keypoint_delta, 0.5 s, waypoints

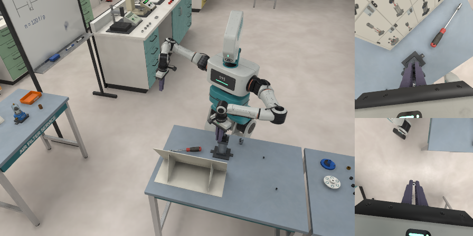R -148 1088 1592, -13 99 5, -38 0 -93, 9. L 230 1185 1156, 0 100 0, -67 0 75, 9. Base. Camera 1348, -2 65 76, 100 3 0

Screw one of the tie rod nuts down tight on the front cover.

R500500500497500492503500508 L499500501510500497488500504 B500500500
